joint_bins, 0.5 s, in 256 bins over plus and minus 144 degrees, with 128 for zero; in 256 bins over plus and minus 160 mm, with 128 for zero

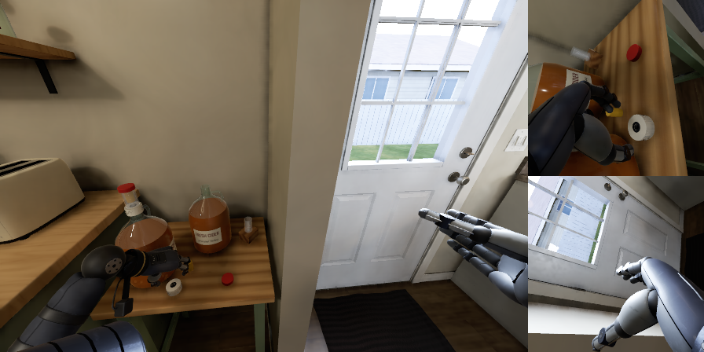R joints 51 21 -25 141 25 -95 138, 490 -60 1131, 53 85 1, 80 -49 -33, 96, tips 15 -12 123, 21 106 124, 4 106 125, -13 107 122, -28 104 102. L joints -42 28 62 132 66 -76 -43, 271 509 791, 12 32 -94, -94 34 0, 60, tips 15 -9 124, 24 -84 125, 6 -84 125, -10 -40 67, -22 -39 60. Torso joints 569. Base. Camera 126 52 1314, 75 51 -42, 56 -83 0

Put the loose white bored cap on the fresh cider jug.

128 128 128 128 128 128 128 255 128 128 128 128 128 128 128 128 128 128 128 128 128 128 128 129 125 123 124 125 133 123 161 128 128 128 128 128 128 128 128 128 128 128 128 128 128 128 128 128 128 128
